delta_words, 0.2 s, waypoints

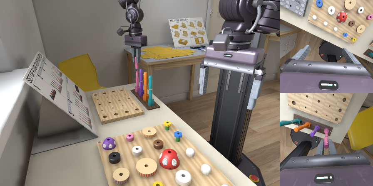R -25 235 913, 0 100 0, -72 0 69, 14. L 207 206 417, 0 100 0, -69 0 73, 110. Camera 1133, -1 42 91, 100 3 0

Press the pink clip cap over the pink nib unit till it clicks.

R down 23 tipaway 0 close 14 L right 0 tipaway 0
